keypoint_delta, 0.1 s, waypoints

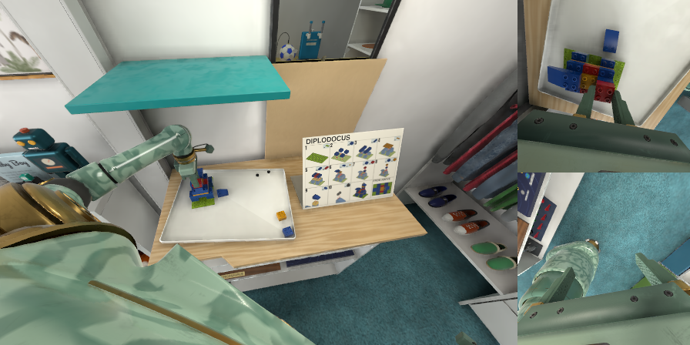R 387 651 -74, 0 100 0, 86 0 -51, 110. L -248 525 443, 1 100 1, 22 0 -98, 30. Base. Head 31 47. Camera 647, 0 73 68, 100 0 0

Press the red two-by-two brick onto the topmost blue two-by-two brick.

R500500500 L500511500494499530507499472 B500500500 E499500
